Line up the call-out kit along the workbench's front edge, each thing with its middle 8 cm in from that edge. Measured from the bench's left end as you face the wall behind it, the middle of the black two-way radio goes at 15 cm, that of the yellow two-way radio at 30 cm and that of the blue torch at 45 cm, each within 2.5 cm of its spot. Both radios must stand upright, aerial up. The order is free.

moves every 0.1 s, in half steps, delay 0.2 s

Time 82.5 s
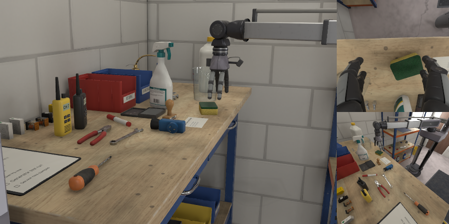C514 R551571612500600500467500406126t518426647i518574647m482574647r482426647e572509599

hold
R501500492502508502500t500506500i500494500m500494500r500506500
R503500479503520506500t500512500i500489500m500489500r500511500
R505498465505534509500t500511500i500489500m500489500r500511500
R507498452506546513500t500509499i500490499m500490499r500511499
R508498444506552515500t500506500i500489500m500489500r500511500
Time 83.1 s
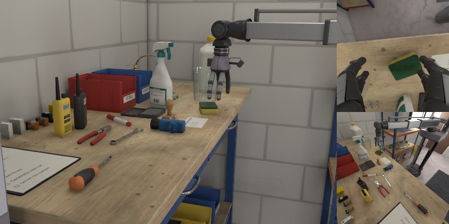C514 R552571609497600503454501411111t518437647i518563647m482563647r482436647e575509594

R508496442505558518500t500505500i500489500m500489500r500511500
R506494443503560520500t500506500i500488500m500488500r500512500
R504494443501558522500t500507500i500489500m500489500r500511500
R502492445499558522500t500508500i500496500m500496500r500504500
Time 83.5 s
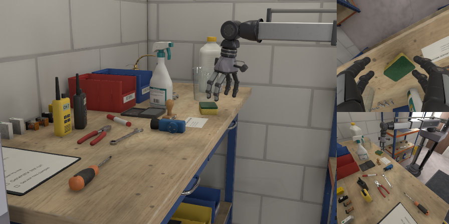C514 R553570597487599510423496437090t518444647i518551647m482551647r482450647e583509579

R498492446495558523500t500508500i500495500m500495500r500504500
R495492448493558523500t500508500i500497500m500497500
R491490449492558525500t500507500i500483498m500483498r500517498
R487490451489556524500t500499500i500499500m500499500r500501500
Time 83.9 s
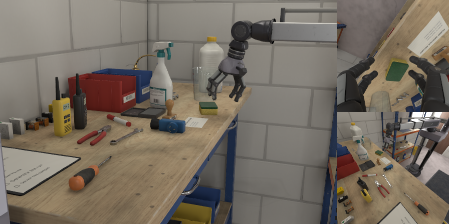C514 R552568585476596516405480475073t518454647i518544647m482544647r482456647e590509565

R483490454487556524500t500501500i500499500m500499500r500501500
R476490457486556526500i500507501m500507501r500493501
R472488458484556527500i500504500m500504500
R466488458481554525500
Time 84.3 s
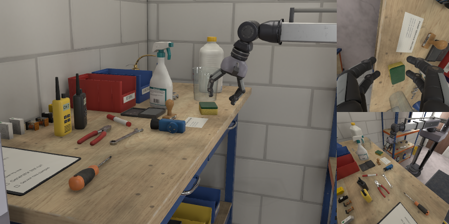C514 R548566576466592520409463516067t518457647i518540647m482540647r482460647e592509554

R460488459477554525500
R454488460475554526500
R448488461475552526500
R444488462475552526500
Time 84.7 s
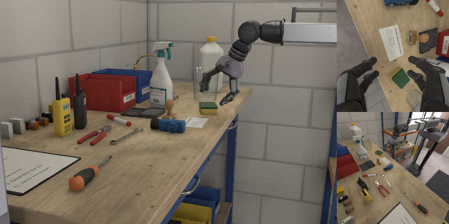C514 R540563567457588522431453556069t518457647i518542647m482542647r482458647e589509545

R438488462473552524500
R432490463471550524500
R428490462469550525500
R426490460467550523500
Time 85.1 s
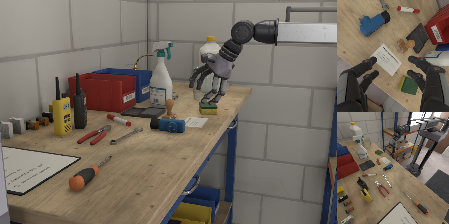C514 R526561559450584523466457584069t518457647i518543647m482543647r482458647e581509538

R421490459467548523500
R424492460469546521500
R430494463470542516500
R438496464472536514500
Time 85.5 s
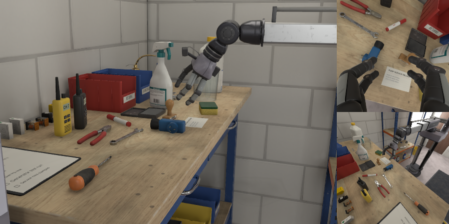C514 R510559551445581522504476597069t518457647i518543647m482543647r482458647e568509531

R447496471475530512500
R458496476481524511500
R467498480485520508500
R480500487490512503500
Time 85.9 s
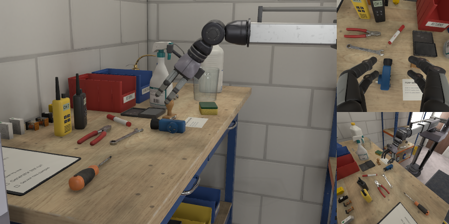C514 R498558544443579521528495596069t518457647i518543647m482543647r482458647e558509527

R491500495
R498500500498502500500
hold
R500500500500500500500
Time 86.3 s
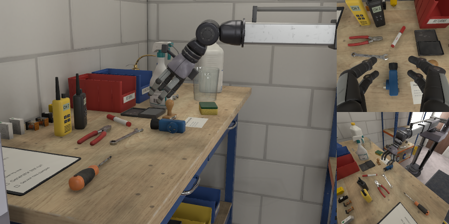C514 R496558543443579520534500594069t518457647i518543647m482543647r482458647e555509525

hold
R500504500
R500518500e502520502
R500536500e500534502
R500550500e498544502
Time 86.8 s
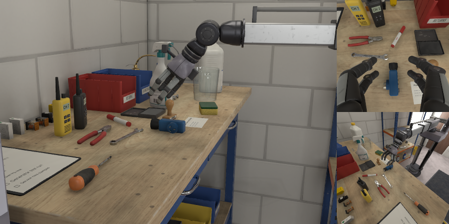C514 R496559543443579520534500594069t518457647i518543647m482543647r482458647e555510525

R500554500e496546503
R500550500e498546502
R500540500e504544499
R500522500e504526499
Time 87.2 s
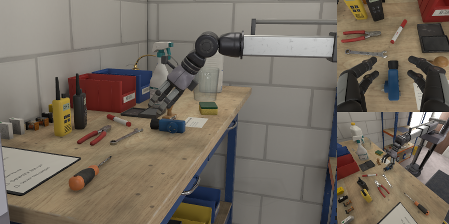C514 R496569543443580520534500594069t518457647i518543647m482543647r482458647e555520525

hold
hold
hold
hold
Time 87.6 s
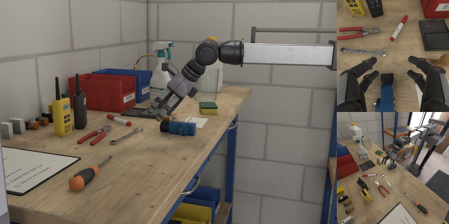C514 R496572543443579520534500594069t518457647i518543647m482543647r482458647e555523525

R518498483500500502500t500499500i500501500m500501500r500498500
R534496467501500504500
R545496461
R546500465i500501500m500501500
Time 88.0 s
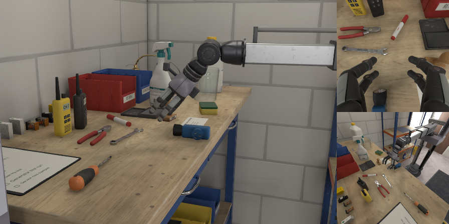C514 R499572539442579521534500594070t518457647i518543647m482543647r482457647e559523522

R538504472500500498500
R529504478
R514504488500500498500
hold
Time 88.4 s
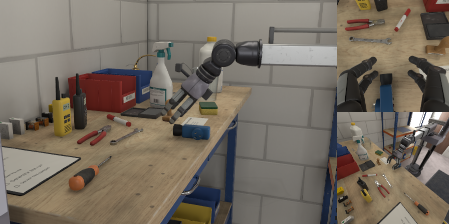C514 R507572533442579521534500594071t518457647i518544647m482544647r482456647e567523517

hold
hold
R516500486500496502500
R532498471500492502500
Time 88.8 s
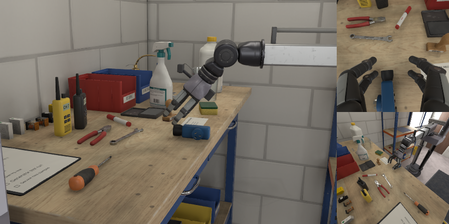C514 R508572532443579520534500594071t518457647i518544647m482544647r482456647e568523516

R536496467500492502500
R527498474500494502500
R514500486500496500500
hold
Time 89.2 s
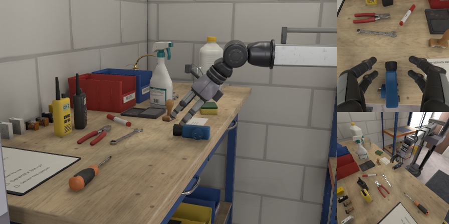C514 R514572526440578518529500596071t518457647i518544647m482544647r482456647e575524512

hold
hold
R500510502499500494500t500503500i500497500m500497500r500502500
R500520502496498484500t500505500i500495500m500495500r500504500
R496528501493498477500t500505500
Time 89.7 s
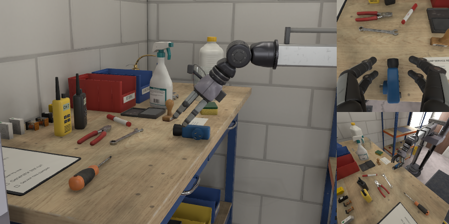C514 R515572526441579517528500596071t518457647i518544647m482544647r482456647e575523512

R494530501492500473500t500505500i500495500m500495500r500505500
R496528501492500473500t500505500i500495500m500495500r500505500
R498526500492500473500t500505500i500495500m500495500r500505500
R498522500492500475500t500505500i500495500m500495500r500505500
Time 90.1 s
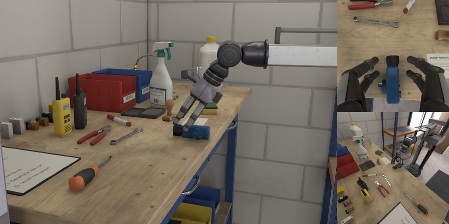C514 R514578526455588513527500596060t518463647i518538647m482538647r482461647e566523515

R496518501495500479500t500505500i500495500m500495500r500505500
R498512500495500482500t500505500i500495500m500495500r500506500
R498508500496500486500t500505500i500495500m500495500r500506500
R500504500t500506500i500495500m500495500r500506500
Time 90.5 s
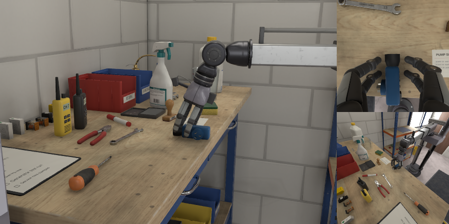C514 R514582526470595508527500596048t518469647i518533647m482533647r482466647e557524517

R500502500500500498500t500506500i500495500m500495500r500506500
Rt500506500i500495500m500495500r500506500
Rt500506500i500495500m500495500r500506500
Rt500501500i500499500m500495500r500506500
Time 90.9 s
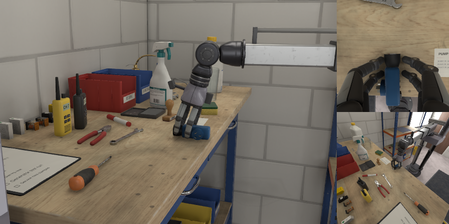C514 R515583526475596507527500596035t518476647i518527647m482527647r482473647e555524518

Rm500495500r500506500
Rt500502499i500498499m500499499r500502499
Rt500513496i500483495m500485495r500516494
Rt500524490i500468487m500470487r500530486
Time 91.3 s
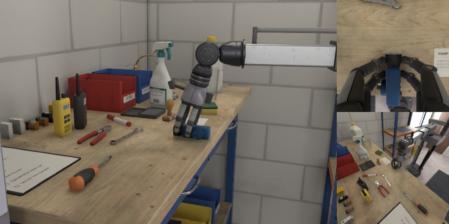C514 R515583526474596507527500596034t518477647i518527647m482523647r482478647e555524518

Rt500530486i500459479m500460479r500539478
R500498500r500538479
R500490500e498488500
R500474500e498474500
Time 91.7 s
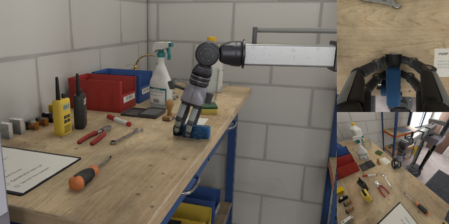C514 R514583526474596507527500596028t518480646i518525646m482521646r482480646e555523518

R500458500e500462500
R500448500e502454500
R500452500e500454500
R500460500500500498500e498460500
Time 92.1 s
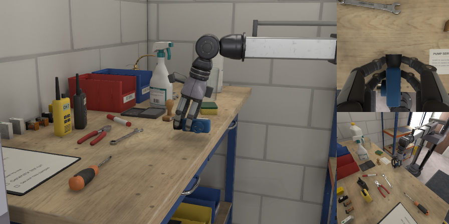C514 R514575526474596507527500596028t518480646i518525646m482521646r482480646e555516518

R500478500
hold
hold
hold
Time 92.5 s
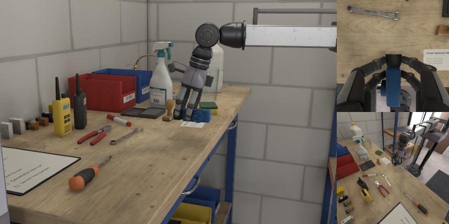C514 R514570526475597507527500596028t518480646i518525646m482521646r482480646e554511518

hold
R487500478
R473500455
R464500443
R464500447
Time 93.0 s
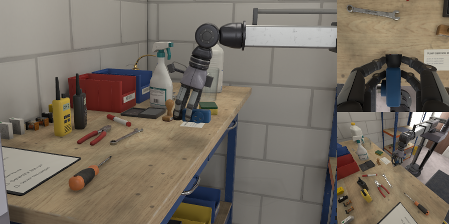C514 R513570523475597507527500596028t518480646i518525646m482521646r482480646e552511514

R471500454
R479500463
R487500480
R495500495
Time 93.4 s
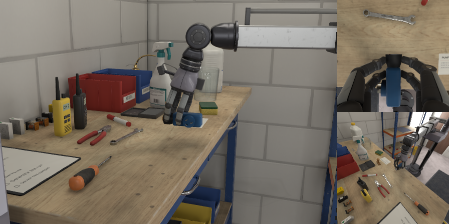C514 R506570512475597507527500596028t518480646i518525646m482521646r482480646e545511505

hold
hold
R502506500e502506502
R502518500e502520500
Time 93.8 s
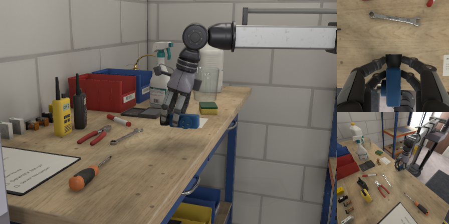C514 R505570511475597507527500596028t518480646i518525646m482521646r482480646e545511504

R500536500e500534500
R500548500e498544500
R500550500e498546502
R500544500e502546500
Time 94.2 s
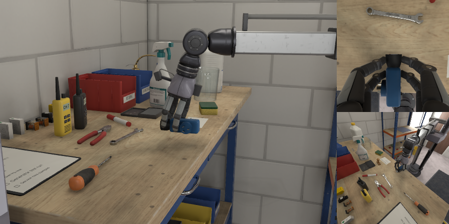C514 R505577511475597507527500596028t518480646i518525646m482521646r482480646e545517504

R500530500e502532500
hold
hold
hold
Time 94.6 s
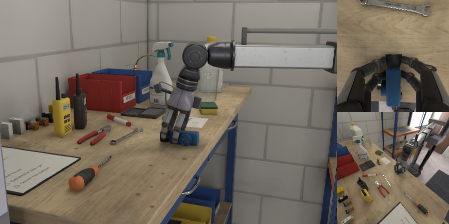C514 R505583511475596507527500596028t519480646i518524646m482521646r482480646e545524504

hold
hold
Rt500517493i500474490m500475490r500524490
R500500500500498500500t500503499i500495499m500495499r500504499
Rt500499500i500501500m500501500r500499500
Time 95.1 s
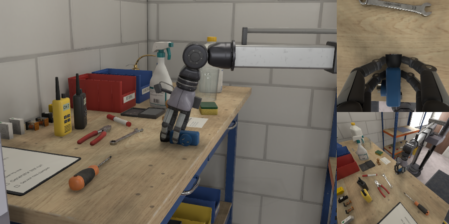C514 R505583511475597507527500596028t519480646i518524646m482521646r482480646e545524504

Rt500499500i500501500m500501500r500499500
Rt500499500i500501500m500501500r500499500
Rt500498500i500502500m500502500r500499500
R500496500501500508500t500492500i500507500m500507500r500492500
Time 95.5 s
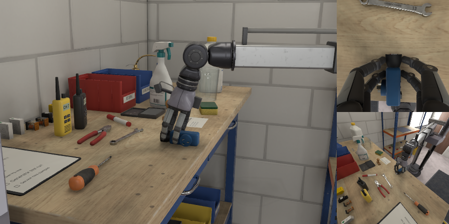C514 R505583511475596507527500596034t519477647i518527646m482524647r482477647e545524504

R500490500504502516500t500484500i500514500m500513500r500486500
R504482499508502525500t500483500i500517500m500517500r500482500
R504476499508500531500t500483500i500518500m500518500r500481500
R504472499508500531500t500484500i500517500m500518500r500482500
R500470500508500529500i500511500
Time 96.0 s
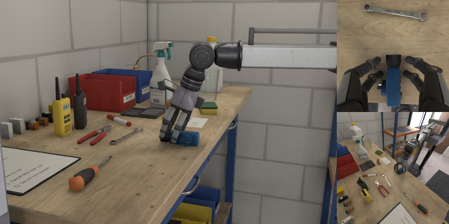C514 R505580511462592511527500596065t519461647i518541647m482538647r482463647e555524502

R492470503508498527500i500504500
R479468509506496527500
R452464521506490529500i500499500
R428458534508486531500
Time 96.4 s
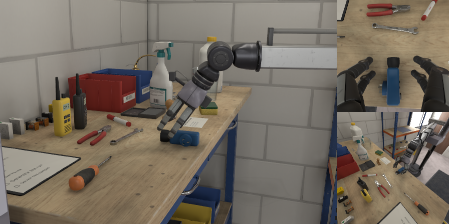C514 R503574511444581515526500596090t519448647i518554647m482552647r482448647e563524501

R414456547506484531500
R413456553504482530500
R416456562504484528500
R419456570504484528500
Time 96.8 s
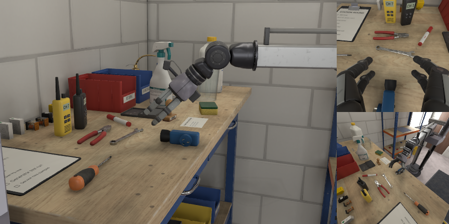C514 R488565519426567512517500599090t519447647i518553647m482553647r482448647e557524511

R423458572502484526500
R426458575501484524500
R428458577501482524500
R433460572499482522500
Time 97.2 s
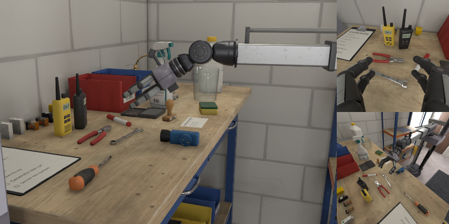C514 R470555533414552504505500600090t519447647i518553647m482553647r482448647e546524529

R440464563499482520500
R449468554498482516500
R457476538500484512500
R463484523499490508500
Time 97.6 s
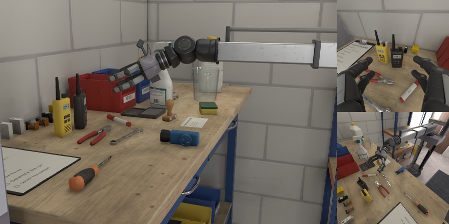C514 R457547548408538492492500600090t519447647i518553647m482553647r482448647e536524548

R479490509
R494496503500498502500
R500498500
hold
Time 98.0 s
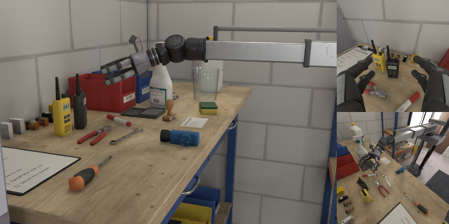C514 R450544552407534486485500599090t519447647i518553647m482553647r482448647e532524554

hold
hold
R500504500
R500516500e502516498
R500532500e500532498
